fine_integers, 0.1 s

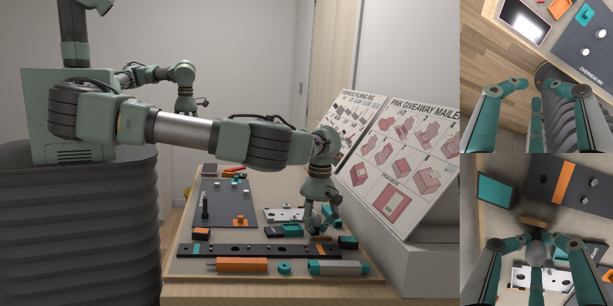R 611 -195 36, 1 0 -100, -85 53 -1, 21, tips 0 -18 146, 15 9 146, -16 10 146. L 354 360 202, 0 0 -100, 72 -69 0, 32, tips 0 24 147, 21 -12 146, -21 -12 147. Base. Camera 140 -899 455, 29 92 -25, 95 -30 1
61149,-19545,3627,-15206,27440,-110,2060,0,-1806,14634,1538,898,14634,-1644,958,14612,35408,35969,20165,28857,12383,43,3241,0,2412,14656,2076,-1177,14626,-2136,-1226,14695,0,0,0

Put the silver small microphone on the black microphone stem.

61147,-19530,3652,-15206,27438,-111,586,0,-894,14192,310,221,13987,-583,374,14064,35383,35973,20173,28864,12384,51,3256,0,2410,14661,2064,-1191,14631,-2122,-1227,14700,0,-4,0
